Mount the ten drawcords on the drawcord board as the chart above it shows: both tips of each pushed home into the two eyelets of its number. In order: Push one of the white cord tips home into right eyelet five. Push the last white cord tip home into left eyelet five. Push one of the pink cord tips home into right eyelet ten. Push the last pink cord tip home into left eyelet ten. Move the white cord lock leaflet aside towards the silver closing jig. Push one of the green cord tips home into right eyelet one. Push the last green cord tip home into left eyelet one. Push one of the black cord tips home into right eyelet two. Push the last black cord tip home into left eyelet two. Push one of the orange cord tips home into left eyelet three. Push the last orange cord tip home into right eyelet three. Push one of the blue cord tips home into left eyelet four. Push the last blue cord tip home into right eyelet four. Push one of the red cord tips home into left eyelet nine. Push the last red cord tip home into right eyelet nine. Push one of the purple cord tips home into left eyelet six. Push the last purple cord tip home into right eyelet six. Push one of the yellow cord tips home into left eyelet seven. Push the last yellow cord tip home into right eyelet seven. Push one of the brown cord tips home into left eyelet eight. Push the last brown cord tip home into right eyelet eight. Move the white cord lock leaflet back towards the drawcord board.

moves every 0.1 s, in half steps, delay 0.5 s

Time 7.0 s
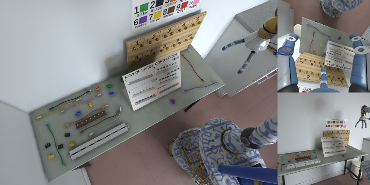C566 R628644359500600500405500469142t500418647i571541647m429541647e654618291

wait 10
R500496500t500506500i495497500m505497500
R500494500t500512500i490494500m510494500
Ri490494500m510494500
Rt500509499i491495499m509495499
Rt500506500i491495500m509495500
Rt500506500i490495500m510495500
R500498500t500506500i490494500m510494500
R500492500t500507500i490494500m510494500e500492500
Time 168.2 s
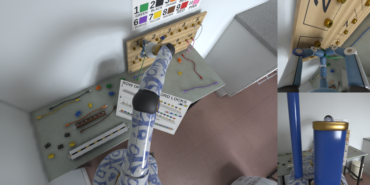C566 R514686403460569561529572437006t500492630i511505633m489504633e511623290

hold
R495500505
hold
hold
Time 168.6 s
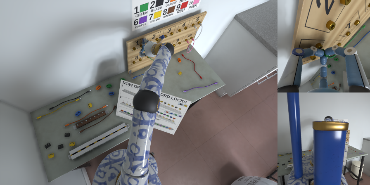C566 R513687405460568561529573438007t500491631i512506633m489506633e512625291

R496500501i490497493m509497494
R498500498i496499498m504499498
Ri501500500m500501500
Rt500499500i501501500m499501500
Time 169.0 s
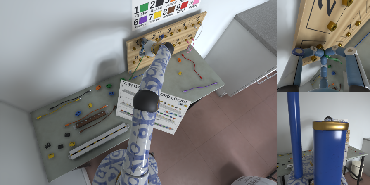C566 R513687405460568561529573438007t500491631i511506633m489506633e512626292

R500500500505500503500t500498500i502501500m498501500
R502502498513500506500t500497500i502501500m497502500e503488493
R502504498522502513500t500493500i505503500m495503500
R501506496531502516500t500492501i504503500m495503500
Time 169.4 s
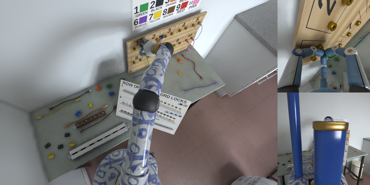C566 R513687405460568562529573438007t500491632i512506633m489506633e511625291

R503506495533502519500i502502500m497502500
R503506495533502519500
R504506497526502514500
R502504498518502510500t500499500
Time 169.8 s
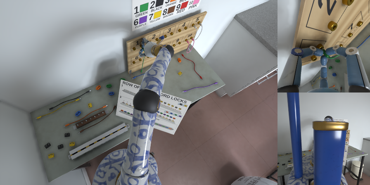C566 R512687405457560567525579444014t500488632i514507633m486508633e513623290

R500502498509500505500
hold
hold
Rt500503500i497498500m503498500
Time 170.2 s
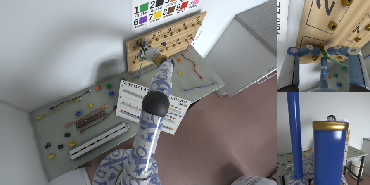C566 R513688404453539579513592463022t500482633i517509633m483510633e521622288

Rt500505500i495497500m505497500
hold
Rt500504500i495497499m505497499
Rt500504500i495497499m505497499
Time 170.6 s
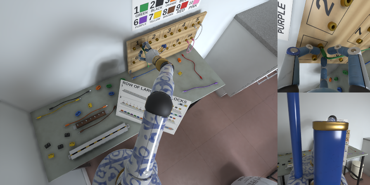C566 R513688404452535581511594467022t500481632i517509633m483510633e522623288

Rt500504500i495497500m501499500
Rt500502500i500501500
Rt500504496i493496494m508496494
Rt500509493i486492488m515492488
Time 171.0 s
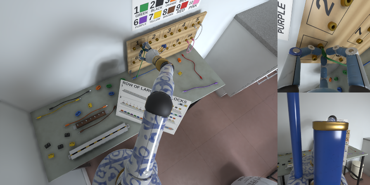C566 R513688404452535581511594467012t500486632i512507633m488507633e522623288

R500500500t500509493i486492488
Rt500510493i486493489m514492489
R500502498500500500500t500512491i485493487m515492487
Rt500513490i483492486m517491486
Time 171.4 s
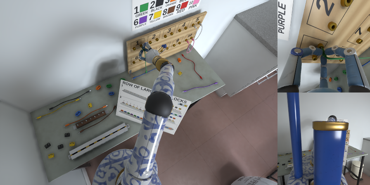C566 R513688404452535581511594467009t500488633i511506633m488507633e522623288

Rm518491485
hold
hold
hold
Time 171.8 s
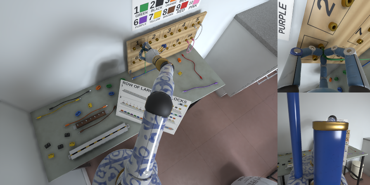C566 R513687404452534581511594467007t500488632i510504632m490505632e522623287

hold
R500502502
R497502505
R493504507
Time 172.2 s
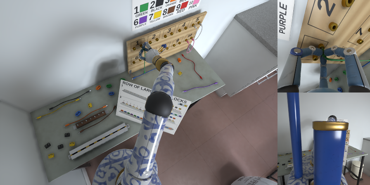C566 R513687404452534581511594467007t500488632i510504631m490505632e522623287

R492504511
R488504514
R486504516
R485504518t500513490i483491487m517491487
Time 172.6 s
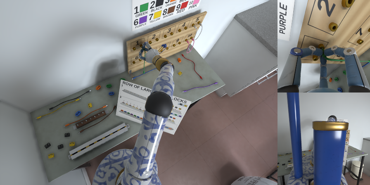C566 R513687405452534581511594467007t500488632i510504631m490505631e522623288

hold
R488504512
Rt500512492i482490486m517490486
hold
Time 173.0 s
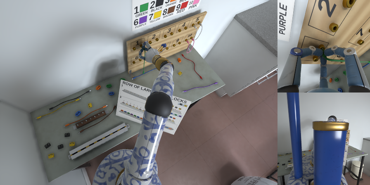C566 R513687405452534581511594467007t500488631i510505631m490505631e522624288

hold
R490504512t500507496i489494493m510494493
R489504510t500501500i498499500m502499500
R491504507t500499500i501500500m500500501
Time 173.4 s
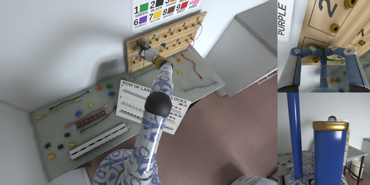C566 R512687406452534581511594467007t500489631i510505631m490506631e521624289

R493504505t500498500i501501500m499500500
R496504501t500497500i501501499m499501499
R503502493t500497500i501501499m498501499
R508500489t500493501i505504500m494504500
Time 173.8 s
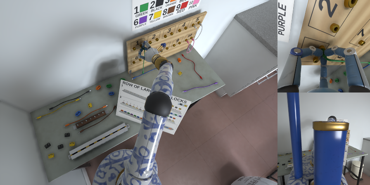C566 R512687406452534581511594467007t500489631i510505631m490506631e522624289

R512498484i506505501m494504501
R515500476i505504501
R516500471498500498500i502502501m497502501
R518508471493500497500
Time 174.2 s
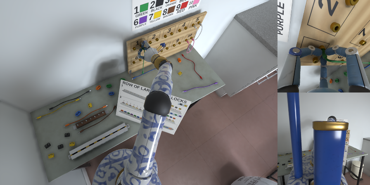C566 R511688406452534581511594467012t500486631i513506631m489506631e521624289

R519516475489500492500t500500501m499500501
R517530481483496478500
R512538488483490464500
R509544491490480447500
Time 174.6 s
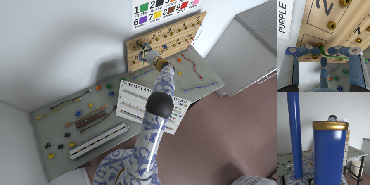C566 R514688401452535581512593466025t500480632i518511632m483510632e523621286

R506546487500470433500
R504544483507458422500
R501544482510448416500
R501544482510442414500
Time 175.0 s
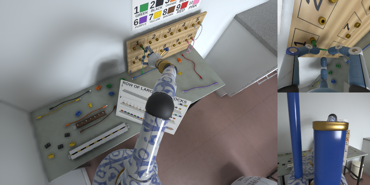C566 R518694397456549575526587458025t500480633i518511632m482510633e521619286

R501544482506438416500
R500546486504434421500
R497548490503432425500e464516515
R493548497504430429500e466522517
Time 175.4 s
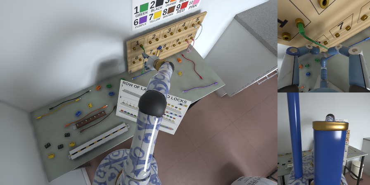C566 R519704394467568566577559477025t500480633i518511632m482510633e515619287

R490548503502428433500
R489552508501426437500
R489552510501424439500
R487550510499422441500
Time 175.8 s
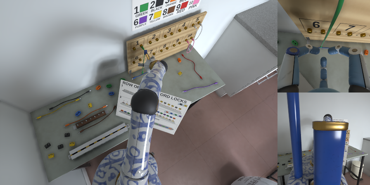C566 R520714390481580557597506524025t500480633i518511632m482510633e508621289

R487550508498424444500
R489546508494430448500
R491540507496440456500
R493528505496456470500
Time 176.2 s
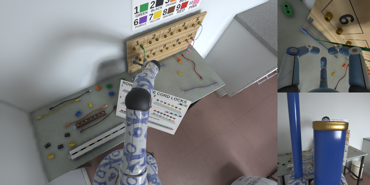C566 R518725391491586551563465570025t500480633i518511632m482510633e504628293

R496516503497474482500
R498506500499488492500
hold
R500500500500500500500
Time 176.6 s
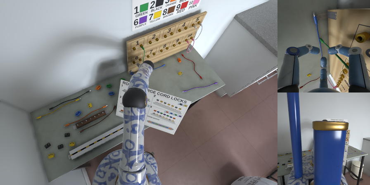C566 R516735393498589545504455589025t500480633i518511632m482510633e501636297

R500500500
hold
hold
hold
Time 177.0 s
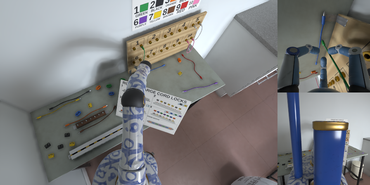C566 R515737393500590544489456589025t500480633i518511632m482510633e500638298

hold
R501512506500500502500
R502528514501500504500
R503546522501502508500
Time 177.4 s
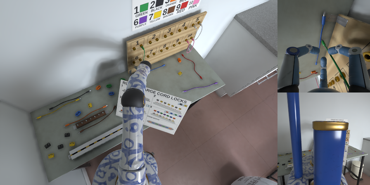C566 R515737393500590544489456589025t500480633i518511632m482510633e500639298

R502554526501502510500
R501546522501500508500
R500534516
R500522512
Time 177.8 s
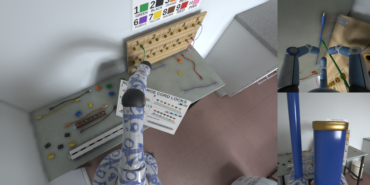C566 R515740395499590544490456589025t500480633i518511632m482510633e501642299

R499514508
R501506504
hold
hold
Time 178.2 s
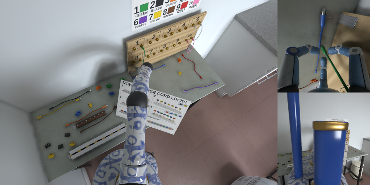C566 R515750399495590544493456589025t500480633i518511632m482510633e505654301

hold
hold
Rt500505500i496497500m504498500
R500500500
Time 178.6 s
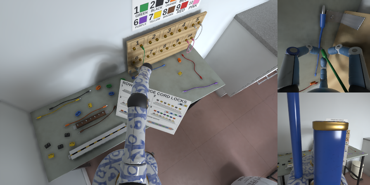C566 R515752400495589545493455589025t500480633i518511632m482510633e505658302

Rt500505500m505498500
Rt500504500i496498500m505498500
Rt500504500i496498500m504498500
Rt500504500i496498500m504497500
Rt500505500i496498500m504497500
Rt500505500i501500500m500500499
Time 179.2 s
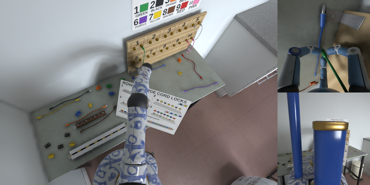C566 R515752400494589545493455589017t500484633i514508632m485508633e505658302

Rt500502498i496498497m504498497
Rt500507494i489493491m512494491
Rt500511490i482490485m518490485
Rt500513489i481490484m518490484
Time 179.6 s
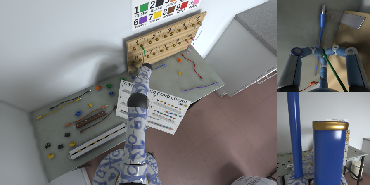C566 R515752400494589545493455589009t500489633i511507633m489506633e505658302

Ri482491485m518491485
hold
Rt500512490
hold
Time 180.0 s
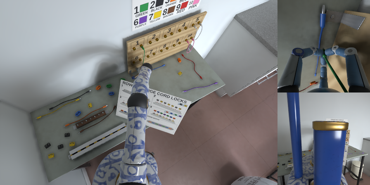C566 R515752400494589545493455589006t500490632i511505632m490505632e505658302

R500498498
R499496492
R498496486
R500496484
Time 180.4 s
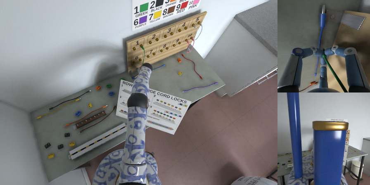C566 R515752400494589545493455589005t500491632i511505632m490505632e505658302

R501494490
hold
R500500498
hold
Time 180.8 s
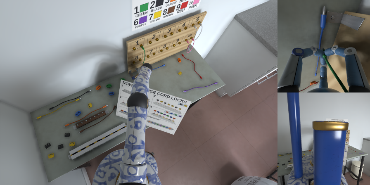C566 R515751399494589545493455589005t500491632i511505632m490505632e505655301

Ri481492485
R500496498498504502500
R495492493499510508500
R487484482496522517500
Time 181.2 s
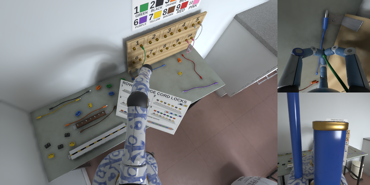C566 R515751397495589545493455589005t500491632i511505632m490505632e505652301

R477472467494540531500
R465460455490556542500
R460450445487568552500e488420475
R460442445484576559500e494420471
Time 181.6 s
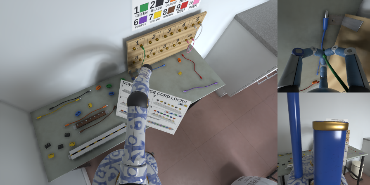C566 R515750397494589544497455589005t500491632i511505632m490505632e505651301

R465436457487578561500
R476430471489578560500
R486424488493576562500
R494420501497576565500
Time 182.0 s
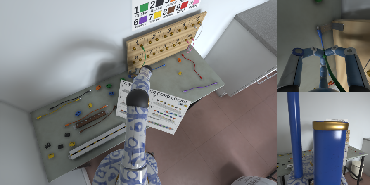C566 R508743388485589543542466584005t500491632i511505632m490505632e504637297

R499418508498574569500
R502416512498568571500
R504414516497564573500
R509414519497560579500
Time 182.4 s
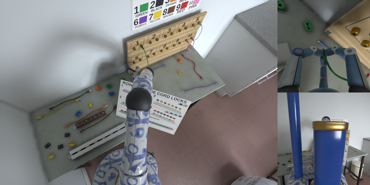C566 R502728382473583549589501546005t500491632i511505632m490505632e507623290

R517414522500554583500
R522418527504548582500i481493485m519492485
R522426527508538580500
R514440524512526571500
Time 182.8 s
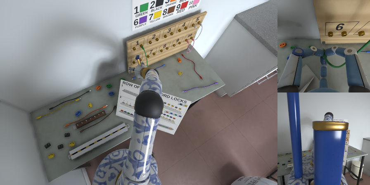C566 R502710384464568564587549497006t500491632i510505632m490505632e514614283

R503460520518516556500
R492478515520508538500
R485496510517504520500
R485502508511500508500
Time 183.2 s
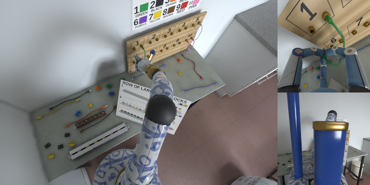C566 R506692390457543579540588473006t500491632i510506632m490505632e523612279

R489504508507500503500
R495502507
hold
hold
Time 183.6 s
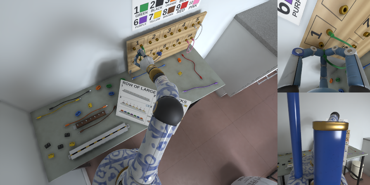C566 R505686394454521587509598482006t500491632i510506632m490505632e528616281

hold
hold
hold
R498500502500498500500
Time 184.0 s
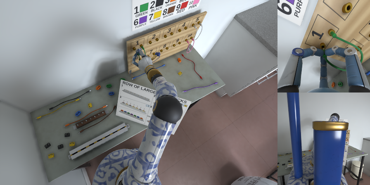C566 R503686395454517587508598484006t500491632i510506632m490506632e528618282

R497500505
R495500509500496500500
R493500509
R493500509
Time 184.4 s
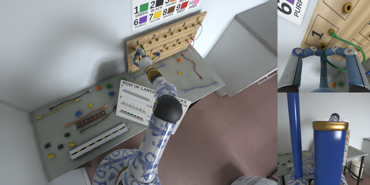C566 R503686395454517587508598485006t500491632i510506632m490506632e528618282

R493500509
R493498509
R493498509
R492500511
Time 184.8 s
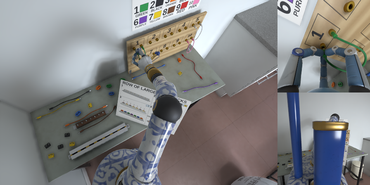C566 R502687396452517586508598485006t500491632i510506632m490506632e528619283

R490500514
R490500514
R488500516
R488500516
